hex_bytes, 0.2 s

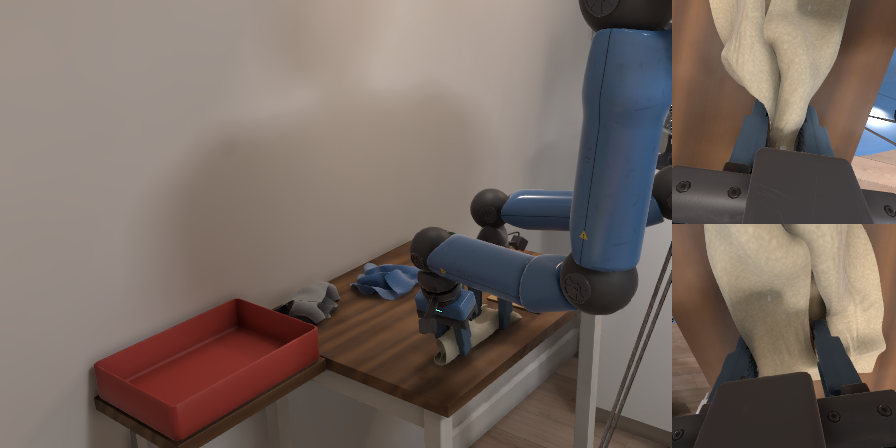R 263 686 1374, 0 100 0, -78 0 63, 52. L 180 681 1267, 20 94 28, 81 0 -59, 29. Base. Camera 702, -2 33 94, 100 5 0

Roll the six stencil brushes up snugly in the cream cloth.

8017F28028008008007AC800800800800800800B02800800800
